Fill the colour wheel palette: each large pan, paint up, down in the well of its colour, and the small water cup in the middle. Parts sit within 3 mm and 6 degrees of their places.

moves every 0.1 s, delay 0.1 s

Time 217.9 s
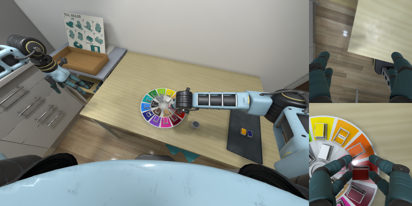C559 R540643331518591538590500457031t519477631i519523631m481524631r481476631e600571288 L394608337500600500600500495112t519566631i519434631m481434631r481566631e376551262

Rm500493499r500507499
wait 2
R501505499
R501510499
R501513499
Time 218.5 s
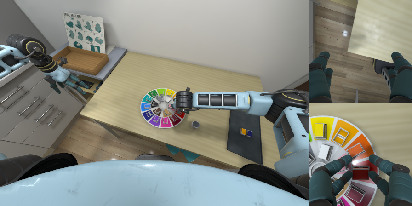C559 R540643331518591538590500457031t519477631i519523631m481524632r481476631e600571288 L394608337500600500600500495112t519566631i519434631m481434631r481566631e376551262

R501511499
R501509499m500493498
R501506499
R501503499
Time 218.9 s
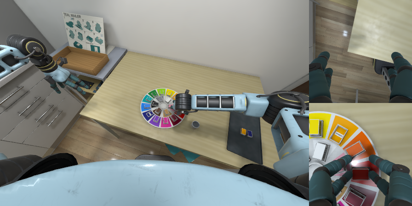C559 R540647330518591538590500457031t519477631i519523631m481524632r481476631e600573288 L394608337500600500600500495112t519566631i519434631m481434631r481566631e376551262

Rr500507498
hold
Rm500492498
hold
Rt500494500i500506500m500498498r500501499
Rm500499498r500500499
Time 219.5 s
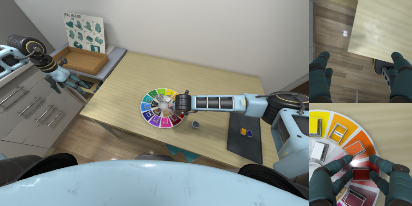C559 R540648330518591538590500457031t519476631i519524631m481524631r481476631e600574288 L394608337500600500600500495112t519566631i519434631m481434631r481566631e376551262

Rm500499498r500499499
Rm500500499r500499499
Rr500498500
Rm500501500r500498500
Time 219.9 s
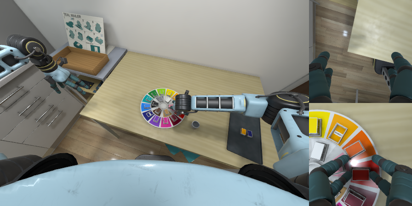C559 R540648330518591538590500457042t519471631i519529631m481525630r481475630e600574288 L394608337500600500600500495112t519566631i519434631m481434631r481566631e376551262

Rm500502501r500497501
Rm500503501
Rm500503501
hold
R501499499t500499500i500501500m500502500r500498500
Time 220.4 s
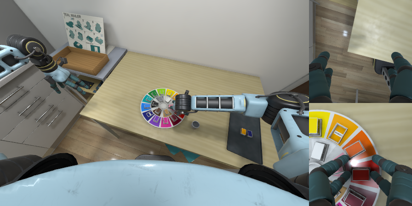C559 R540648330518591538590500457042t519471631i519529631m481528631r481472631e600574288 L394608337500600500600500495112t519566631i519434631m481434631r481566631e376551262

R501492499m500502500
R502485499500501500500
R511476495500504500500
R523472491500508500500e517483491
R540475485500514500500
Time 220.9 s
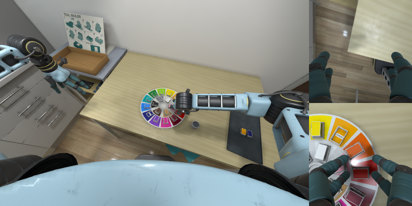C559 R541644330519591538590500455044t519470631i519530631m481530631r481470631e601572288 L394608337500600500600500495112t519566631i519434631m481434631r481566631e376551262

R553481480500520500500
R561489477500524500500
R564493475500526499500
R565496475499527499500
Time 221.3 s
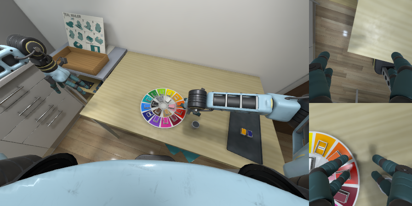C559 R557636325525591534579501439044t519470631i519530631m481530631r481470631e612567279 L394608337500600500600500495112t519566631i519434631m481434631r481566631e376551262

R565497475499527499500
R565498475499527499500
R565499474500527500500
R564500474500527500500
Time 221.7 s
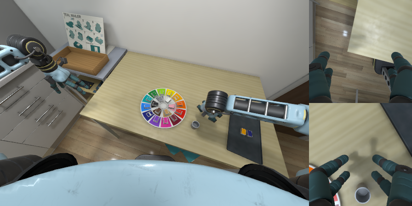C559 R578635316535591524557500418044t519470631i519530631m481530631r481470631e621563264 L394608337500600500600500495112t519566631i519434631m481434631r481566631e376551262

R564500474500527499500
R563500474500527499500
R563501474500527499500
R563501475500526499500
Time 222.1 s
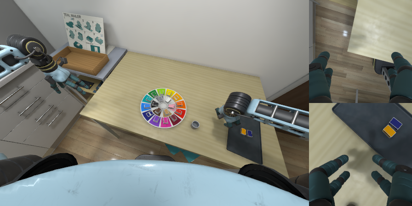C559 R600635308540591512528500404044t519470631i519530631m481530631r481470631e627559248 L394608337500600500600500495112t519566631i519434631m481434631r481566631e376551263

R562502475499526500500
R562503475500526500500
R560506475500526500500
R555510476500525499500
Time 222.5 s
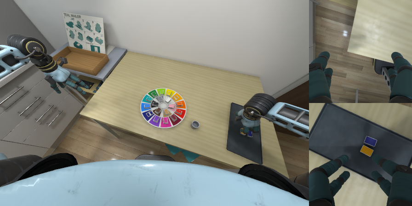C559 R621636299542591499497500400044t519470631i519530631m481530631r481470631e628556236 L394608337500600500600500495112t519566631i519434631m481434631r481566631e376551263

R547513479500523499500
R533516486500519499500
R519517491500514499500
R508513496500509499500
